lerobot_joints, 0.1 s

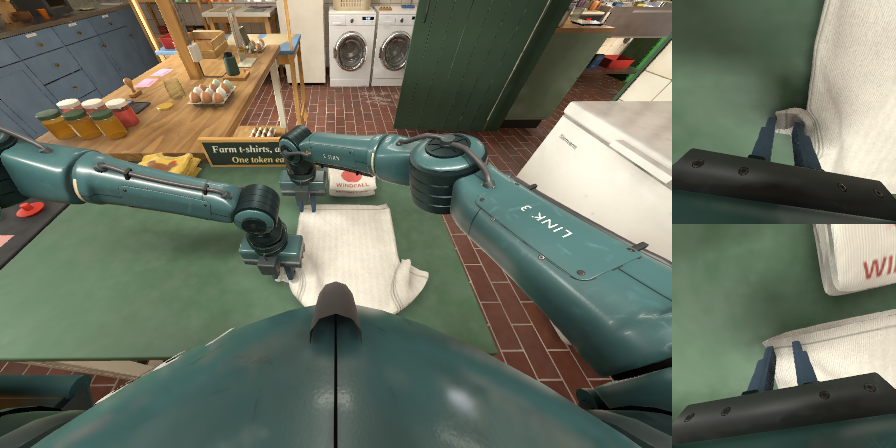R joints 84 -13 -106 41 -87 73 55, 555 81 15, 9 1 -100, 0 -100 -1, 24. L joints 93 36 -114 122 80 -70 83, 345 119 18, 0 0 -100, -7 -100 0, 24. Torso joints 372. Base. Head 0 50. Camera 106 0 476, 64 0 -77, 0 -100 0
{"right_j1.pos": 84.2, "right_j2.pos": -12.5, "right_j3.pos": -105.8, "right_j4.pos": 41.0, "right_j5.pos": -86.9, "right_j6.pos": 72.8, "right_j7.pos": 54.8, "right_grip.pos": 22, "left_j1.pos": 93.0, "left_j2.pos": 36.5, "left_j3.pos": -114.1, "left_j4.pos": 122.1, "left_j5.pos": 79.6, "left_j6.pos": -69.7, "left_j7.pos": 82.7, "left_grip.pos": 22, "t1.pos": 372.1, "forward.pos": 0.0, "left.pos": 0.0, "turn_left.pos": 0.0, "pan.pos": 0.0, "tilt.pos": 50.0}

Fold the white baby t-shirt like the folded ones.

{"right_j1.pos": 83.7, "right_j2.pos": -12.7, "right_j3.pos": -105.9, "right_j4.pos": 40.4, "right_j5.pos": -87.0, "right_j6.pos": 72.5, "right_j7.pos": 54.4, "right_grip.pos": 22, "left_j1.pos": 92.6, "left_j2.pos": 36.3, "left_j3.pos": -114.4, "left_j4.pos": 121.8, "left_j5.pos": 79.2, "left_j6.pos": -69.4, "left_j7.pos": 82.7, "left_grip.pos": 22, "t1.pos": 371.9, "forward.pos": -0.1, "left.pos": 0.0, "turn_left.pos": 0.0, "pan.pos": 0.0, "tilt.pos": 49.9}
